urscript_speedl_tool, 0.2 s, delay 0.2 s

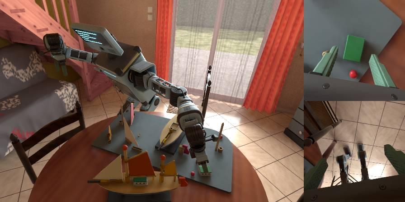R -595 457 1139, 0 100 0, -71 0 71, 110. L 260 707 596, 34 94 1, 3 0 -100, 61. Base. Camera 779, 1 51 86, 100 -1 0

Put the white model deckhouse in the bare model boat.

speedl(in_tool([0.000, 0.000, 0.000, 0.00, 0.00, 0.00]), a=5) # right
rq_move(0) # right
speedl(in_tool([0.001, -0.005, 0.023, -0.04, 0.01, -0.02]), a=5) # left
rq_move(113) # left
set_base([0.000, 0.000, 0.00])
